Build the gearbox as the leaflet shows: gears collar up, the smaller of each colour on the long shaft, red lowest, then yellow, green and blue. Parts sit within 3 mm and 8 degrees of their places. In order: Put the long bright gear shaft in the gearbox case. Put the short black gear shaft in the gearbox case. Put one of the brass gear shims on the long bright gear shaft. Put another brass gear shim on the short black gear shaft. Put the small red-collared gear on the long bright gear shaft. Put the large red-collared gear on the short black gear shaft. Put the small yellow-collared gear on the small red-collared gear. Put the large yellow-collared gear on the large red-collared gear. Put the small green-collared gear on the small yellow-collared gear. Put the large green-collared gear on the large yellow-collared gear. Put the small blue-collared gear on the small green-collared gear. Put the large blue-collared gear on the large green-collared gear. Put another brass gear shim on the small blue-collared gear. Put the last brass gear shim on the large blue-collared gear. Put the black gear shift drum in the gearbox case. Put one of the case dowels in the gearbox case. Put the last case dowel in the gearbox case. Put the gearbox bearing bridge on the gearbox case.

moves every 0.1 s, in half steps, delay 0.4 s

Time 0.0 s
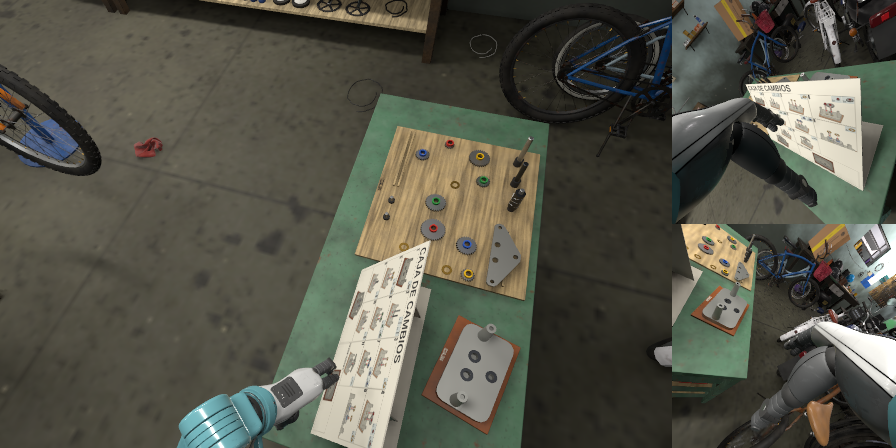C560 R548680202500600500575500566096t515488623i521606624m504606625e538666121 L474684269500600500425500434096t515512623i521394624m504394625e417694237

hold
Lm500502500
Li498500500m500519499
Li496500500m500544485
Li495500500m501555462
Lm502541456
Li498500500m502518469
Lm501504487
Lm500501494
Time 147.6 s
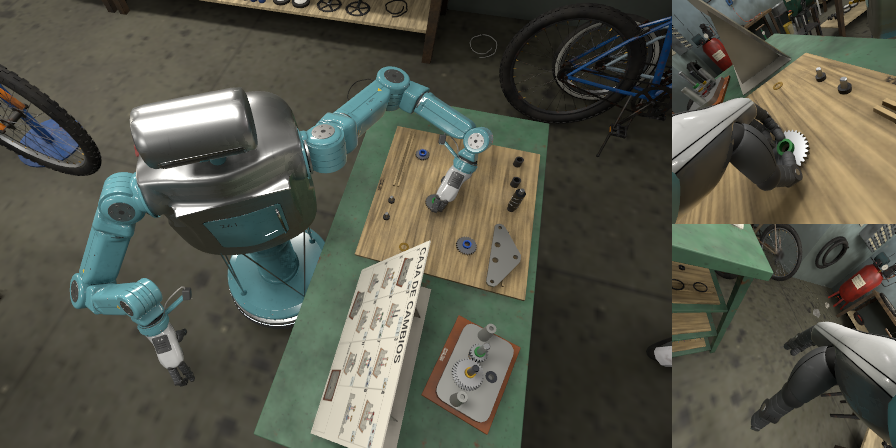C560 R388752303498600509526510404096t515488623i521606624m504606625e324739343 L557753410481598508539500592009t518471606i518437608m506457574e524697469

L500500500t502481490i504518489m500500497
L500498500t502481490m500500497
L500492500i502519489m500500497
L500486500m500500497
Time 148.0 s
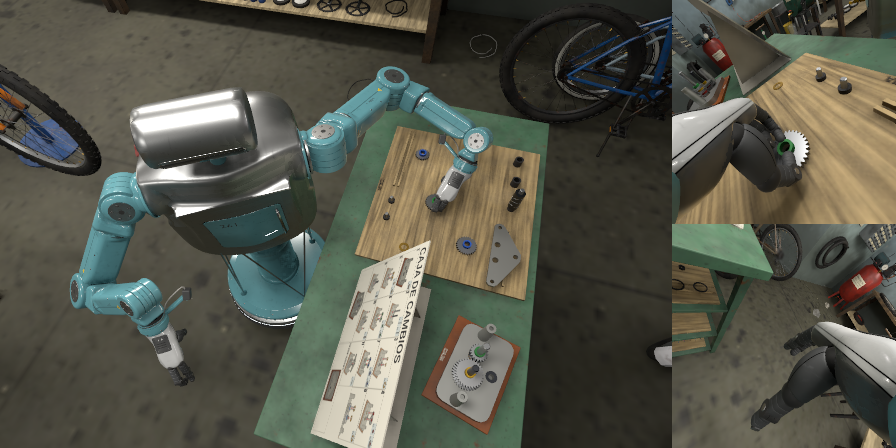C560 R388752303498600509526510404096t515488623i521606624m504606625e324739343 L557753410481598508539500592008t518471606i518439608m507457572e524697469

L500480500
L500476500m500500497
L500476500
L500484500
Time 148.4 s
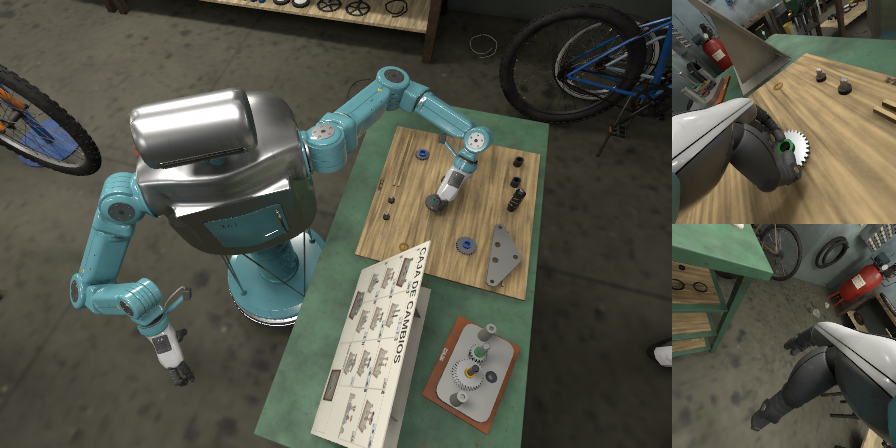C560 R388752302498600509526510404096t515488623i521606624m504606625e324739343 L557752410481598508539500592008t518470607i518438608m507457569e524696469

Lm500499498
L500498500
hold
L502496498
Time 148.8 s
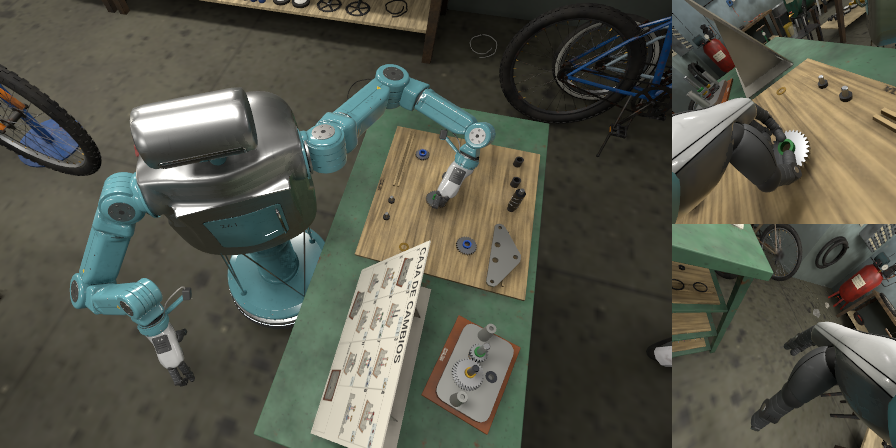C560 R388752302498600509526510404096t515488623i521606624m504606625e324739342 L557748410481598508539500592007t518470607i519438609m507457565e524695470

L501484484500496500500e507502495
L502470465500490500500e511500492
L504464438500484500500e520494486
L504464418502480500500e531488478
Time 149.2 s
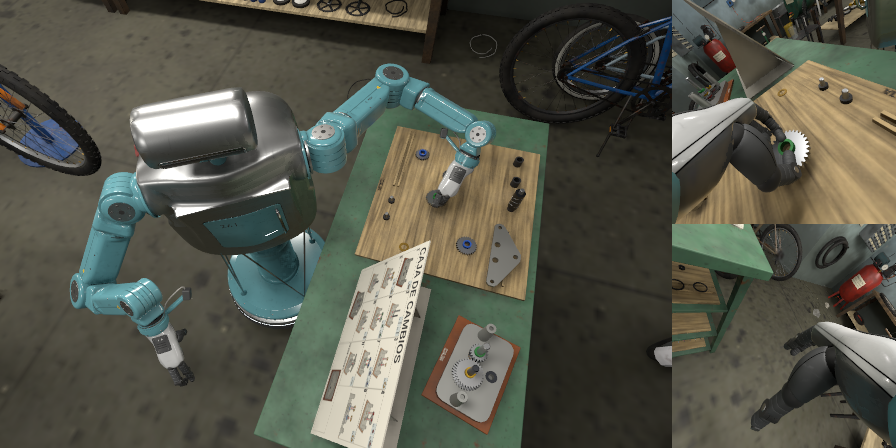C560 R388752302498600509526510404096t515488623i521606624m504606625e324739343 L557747410481598508539500592008t518470607i519438609m507456563e524695470

L504464406500476500500e538486471
L505466402500474500500e539488467
L505468400500474500500e540490463
L505470398500474500500
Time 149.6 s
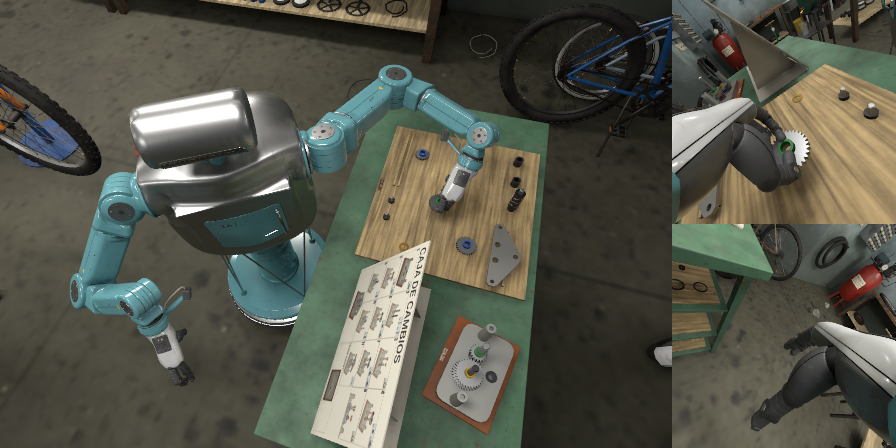C560 R388752302498600509526510404096t515488623i521606624m504606625e324739343 L558741400481598507531500595008t518470607i519438609m507456563e526694468

L505470398500474500500
L505470398498476500500
L505472398498476498500
L507472399500474498500
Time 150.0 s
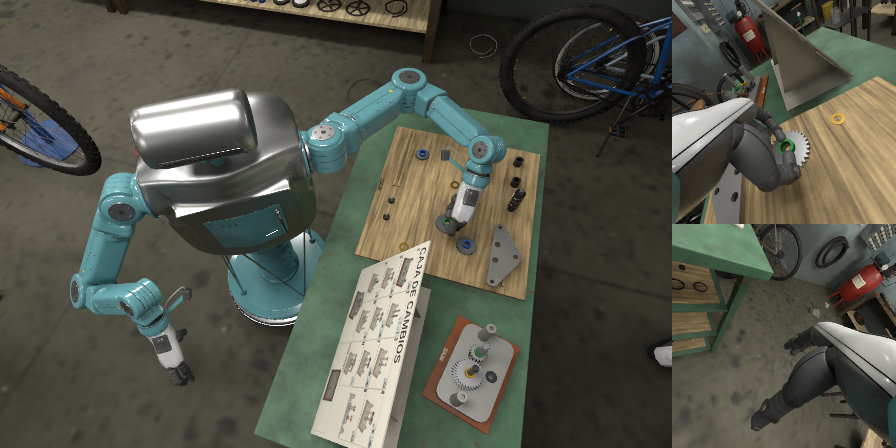C560 R388752302498600509526510404096t515488623i521606624m504606625e324739342 L559734379479598504513499599008t518470607i519438609m507456563e535691461

L507472399500474500500
L507472397500474500500
L507472397500474498500
L507470397500474498500
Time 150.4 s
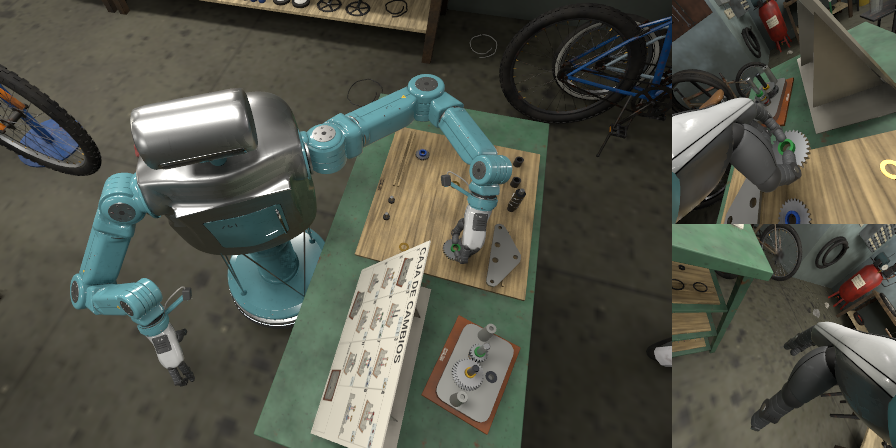C560 R388752302498600509526510404096t515488623i521606624m504606625e324739342 L560728357479598500495499600008t518470607i519438609m507456563e544687449

L507470397500474498500
L507470397500474498500
L507472399500474498500e512488405
L507472399500474498500e504482404
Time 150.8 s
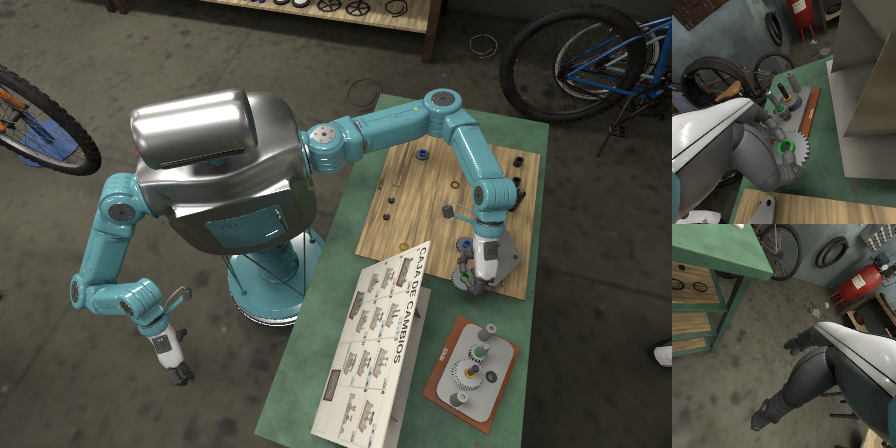C560 R388752302498600509526510404096t515488623i521606624m504606625e324739342 L561722335479598497476498597008t518470607i519438609m507456563e552685432

L507472401500476498500e497480401
L506478406500476498500
L506482416500478498500
L505486432500482498500
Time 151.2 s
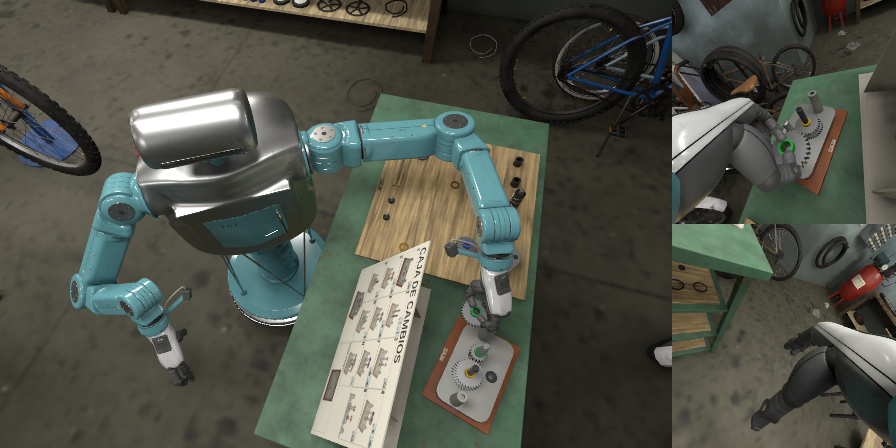C560 R388752302498600509526510404096t515488623i521606624m504606625e324739342 L562716313480598493459498591008t518470607i519438609m507456563e556683412

L506494450500488498500
L504502467500492498500
L503504483
hold
